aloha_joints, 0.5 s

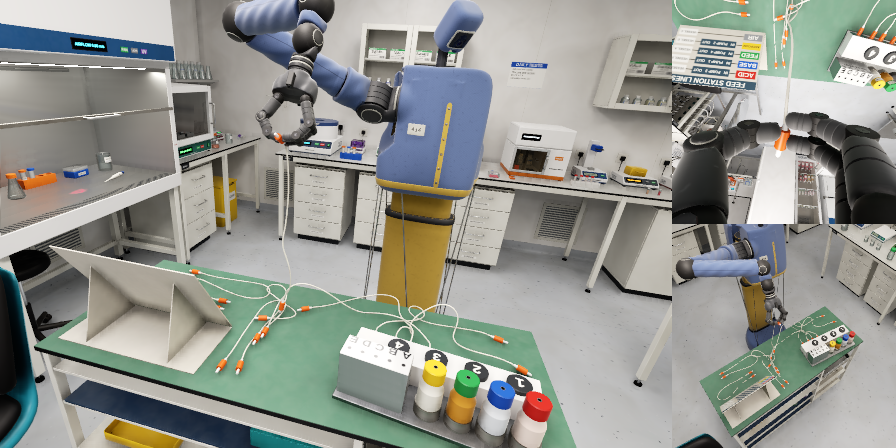R joints 132 52 -112 118 -77 0 60, 776 -320 560, 49 -3 -87, -5 100 -6, 4, tips 0 -15 158, 15 11 160, -15 13 160. Torso joints 919. Base. Camera 1572 50 718, -89 -25 -38, -29 95 6
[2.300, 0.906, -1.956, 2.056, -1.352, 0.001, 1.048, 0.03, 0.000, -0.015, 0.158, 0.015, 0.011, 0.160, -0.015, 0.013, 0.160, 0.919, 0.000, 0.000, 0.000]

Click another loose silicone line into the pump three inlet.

[2.462, 0.865, -2.109, 2.019, -1.278, 0.091, 1.034, 0.00, 0.000, -0.004, 0.152, 0.015, 0.002, 0.156, -0.015, 0.002, 0.155, 0.919, 0.000, 0.000, 0.000]
